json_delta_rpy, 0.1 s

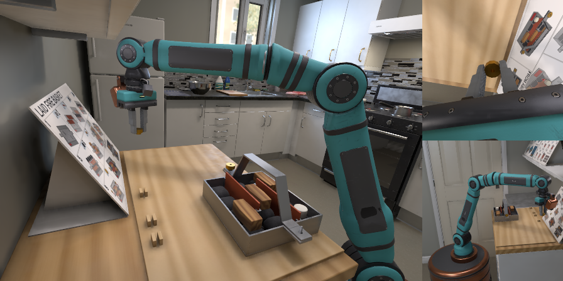R 789 -295 147, 0 0 -100, 78 62 0, 25. Camera 716 420 355, -22 -92 -32, -98 20 7

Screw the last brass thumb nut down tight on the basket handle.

{"arm": {"position": {"x": -11.3, "y": 13.7, "z": 2.8}, "rotation": {"roll": 0.0, "pitch": 0.0, "yaw": 8.0}, "grip": 0.11}}
